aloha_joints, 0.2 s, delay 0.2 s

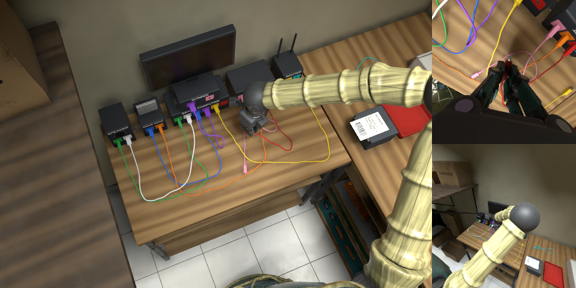R joints 140 27 31 114 -57 -49 30, 686 -161 131, 6 1 -100, 37 -93 1, 11. Torso joints 534. Camera 206 136 1320, 36 -13 -92, -36 -93 -1
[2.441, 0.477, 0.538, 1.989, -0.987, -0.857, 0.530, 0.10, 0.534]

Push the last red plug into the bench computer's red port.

[2.329, 0.342, 0.502, 1.834, -0.910, -0.779, 0.829, 0.00, 0.534]
